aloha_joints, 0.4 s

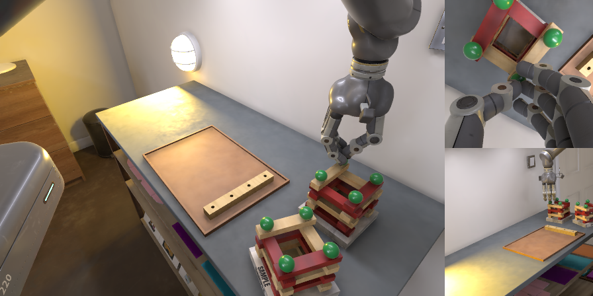R joints -6 55 20 71 -38 67 -138, 710 205 166, 0 0 -100, -85 52 0, 0, tips 0 -8 175, 30 5 176, 0 11 180, -30 3 177. Torso joints 849. Base. Camera 366 -194 531, 12 79 -60, 98 -20 -6
[-0.105, 0.966, 0.352, 1.235, -0.670, 1.174, -2.410, 0.00, 0.000, -0.008, 0.175, 0.030, 0.005, 0.176, 0.000, 0.011, 0.180, -0.030, 0.003, 0.177, 0.849, 0.000, 0.000, 0.000]

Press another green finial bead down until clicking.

[-0.104, 0.986, 0.351, 1.239, -0.668, 1.149, -2.400, 0.00, 0.000, -0.005, 0.174, 0.030, 0.008, 0.177, 0.000, 0.004, 0.177, -0.030, 0.004, 0.177, 0.848, 0.000, 0.000, 0.000]
